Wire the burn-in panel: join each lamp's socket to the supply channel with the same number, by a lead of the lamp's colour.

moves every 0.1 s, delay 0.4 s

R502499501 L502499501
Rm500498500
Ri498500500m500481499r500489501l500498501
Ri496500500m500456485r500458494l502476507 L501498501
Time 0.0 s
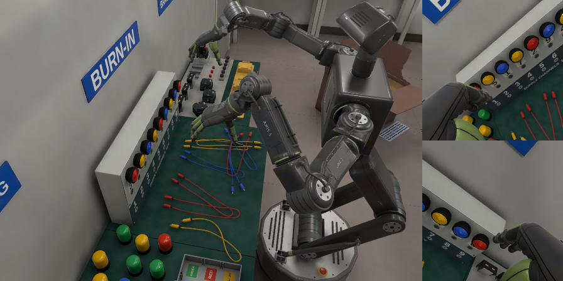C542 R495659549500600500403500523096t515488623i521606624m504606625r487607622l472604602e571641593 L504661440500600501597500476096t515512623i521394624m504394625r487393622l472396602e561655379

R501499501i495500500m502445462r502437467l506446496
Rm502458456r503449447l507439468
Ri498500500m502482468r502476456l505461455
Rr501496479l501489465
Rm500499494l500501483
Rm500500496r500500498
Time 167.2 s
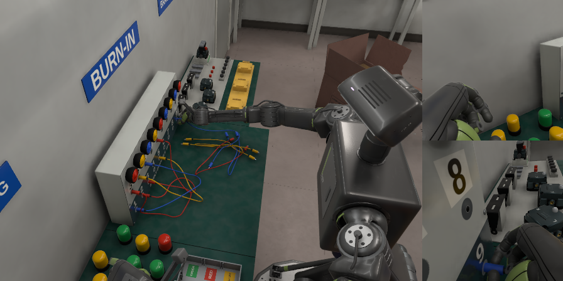C542 R462744560433572516522499598000t516539605i518560609m507546563r490543555l478542551e560693507 L451695352489583555591531472010t518470606i518435608m506456574r490460567l479461559e542671277

R498498497t501495501i500500497m500497508r500496506l501498505
R498498496t501491502i500504499m499499507r500498509l501498508
R502495495t501489502i499504499m499501505r500500508
R510492495t500493501i499503500m499501506r500501506e513497512
R519488496t500498500m500500503r500500504e523495519
R526485495499500499500i500499500r500500501
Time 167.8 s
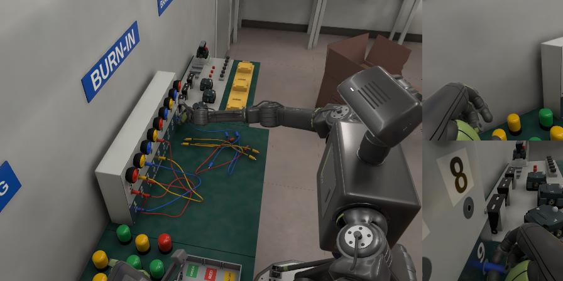C542 R461744559433572516522499598005t517533606i518564608m506543570r490540563l479539557e559693507 L451695352489583555591531473010t518470606i518435608m506456574r490460567l479461559e542671277

R530480495499499496500
R530477495498497493500r500500499
R526479494498497493500i500499500
R521482493498497493500
R514487490498497494500
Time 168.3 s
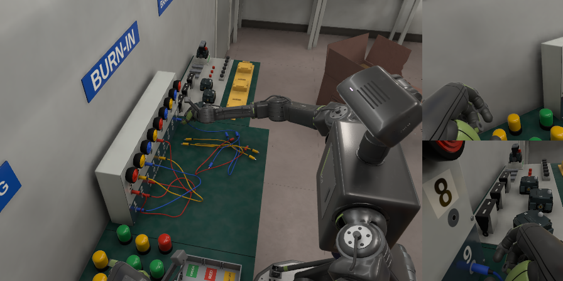C542 R471738557434574515522499598010t517529606i517566608m506543574r490540567l479540559e572691516 L451695352489582555591531473010t518470606i518435608m506456574r490460567l479461559e542671277

R510490486499497494500
R505495481499498494500
R501498477499498494500
R496502471499497493500e488499496
R493505469499496491500
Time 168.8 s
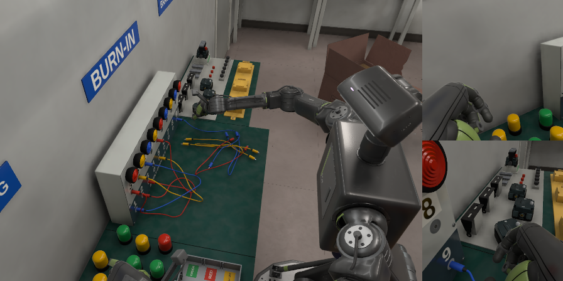C542 R482730551444582509516499599010t517529606i517565608m506543574r490540567l479540559e581685522 L451695352489583555591531472010t518470606i518435608m506456574r490460567l479461559e542671277

R491508469498496491500
R492512471498497491500
R493514476499497492500
R495516481500497493500
R497518488500498495500
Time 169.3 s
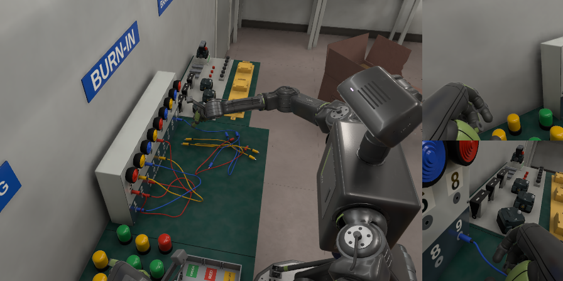C542 R479733535456590504510500600010t517529606i517565608m506543574r490540567l479540559e575686519 L451695352489583555591531472010t518470606i518435608m506456574r490460567l479461559e542671277

R498520492499498497500
R500518497
R501514499500500499500
R501508500
hold
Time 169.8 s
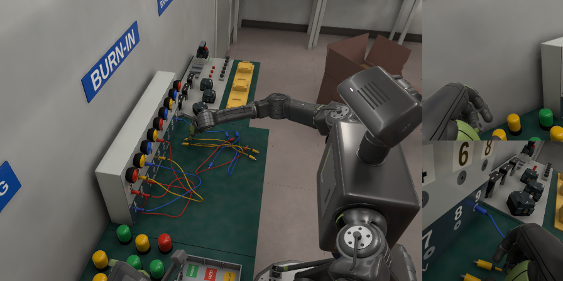C542 R476742527465594502506500600010t517529606i517565608m506543574r490540567l479540559e568690514 L451695352489583555591531472010t518470606i518435608m506456574r490460567l479461559e542671277

hold
hold
R499500500501500501500
R498503500503500503500
R496506500506500504500
R495507500507500504500
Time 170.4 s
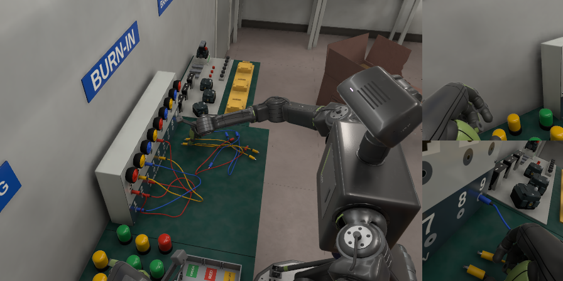C542 R477746527466594502506500600010t517529606i517565608m506543574r490540567l479540559e567692513 L451695352489583555591531472010t518470606i518435608m506456574r490460567l479461559e542671277

R495508500508500505500
R496508501508501505500
R498508501506501504500
R500509500504500502500
R501509500502500501500e497502497
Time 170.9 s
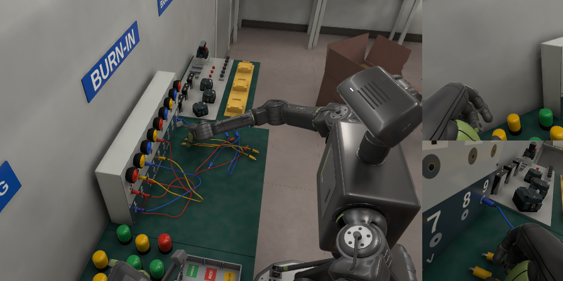C542 R473750528459591513506489599010t517529606i517565608m506543574r490540567l479540559e566695510 L451695352489583555591531472010t518470606i518435608m506456574r490460567l479461559e542671277

R501508500
hold
R501501499
R501501498
R501501497
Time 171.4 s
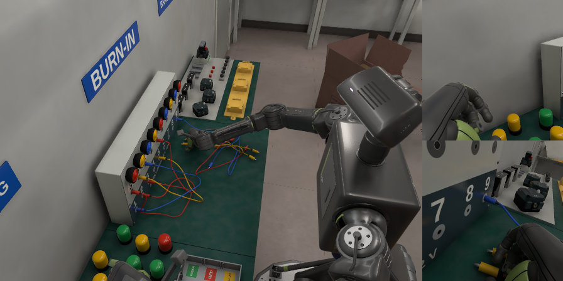C542 R473755528457588518507484598010t517529606i517565608m506543574r490540567l479540559e565697508 L451695352489583555591531472010t518470606i518435608m506456574r490460567l479461559e542671277

R500501495
R500501493498500500500
R500502492492500501500
R501503493487501501500
R501502495489501501500
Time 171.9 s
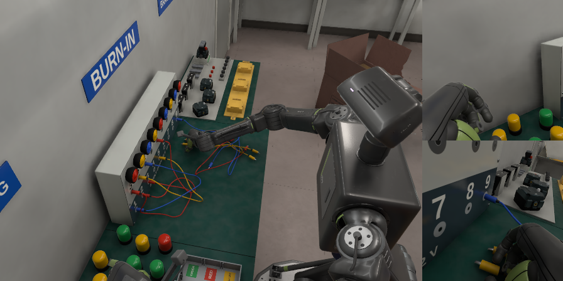C542 R473755526457589517507484598009t518530606i517565608m506543574r490540567l479540559e565697508 L451695352489583555591531472010t518470606i518435608m506456574r490460567l479461559e542671277

hold
Rt499497502
hold
Ri500499500r499500499
R501500502
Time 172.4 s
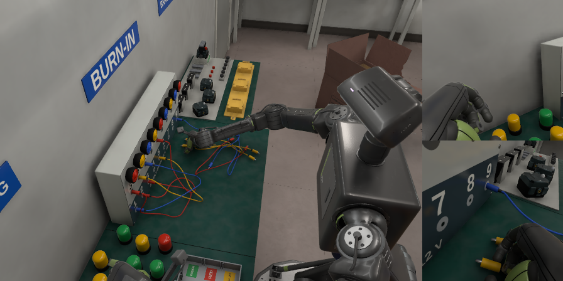C542 R472756524456589505509498600009t518530606i517565608m506543574r490540567l479540559e566697509 L451695352489583555591531472010t518470606i518435608m506456574r490460567l479461559e542671277

R501499505
hold
R501500503
hold
hold
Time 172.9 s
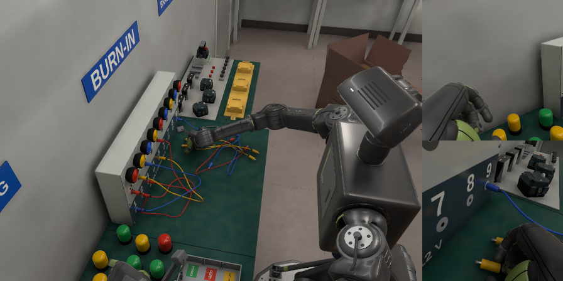C542 R472755524456589505509499600011t517528607i517565608m506543574r490540566l479540559e566697509 L451695352489582555591531472010t518470606i518435608m506456574r490460567l479461559e542671277

hold
R501501502t500502500i501497500
R501502502t500506500i501495500r501500500
Ri501495500
Rt500504500i500495500
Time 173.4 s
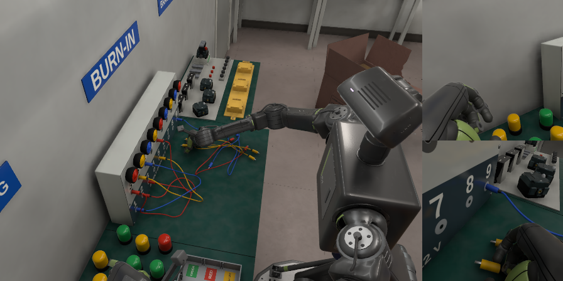C542 R472755525456589505509499600011t517528607i517565608m506543574r490540566l479540559e566697509 L451695352489582555591531472010t518470606i518435608m506456574r490460567l479461559e542671277

Rt499502500i499500500
Rt499502500
Rt499498499i500498499
Rt500501498i501494497m500500499r500500499l500500499
Rt500504497i502491496m500500497r500500497l500500497
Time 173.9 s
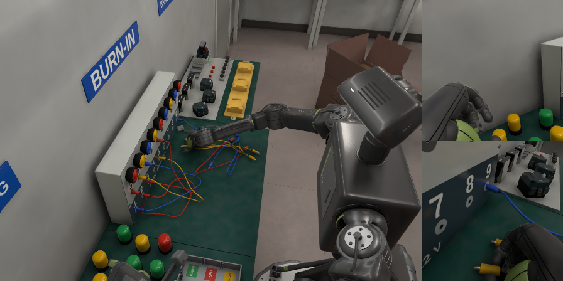C542 R472756525455589505509499600003t518533607i518560608m506543574r491540566l479540559e566697509 L451695352489582555591531472010t518470606i518435608m506456574r490460567l479461559e542671277

R502501501t500506497i501492496m500500497
Rt500506498i501493497m500500497r500500497
Rt499506498m500500497r500500497l501501498
R501499501t500509496i502490496m500500497l501501498
R501494501t501515492i503485492m500500497r499500497l500501498
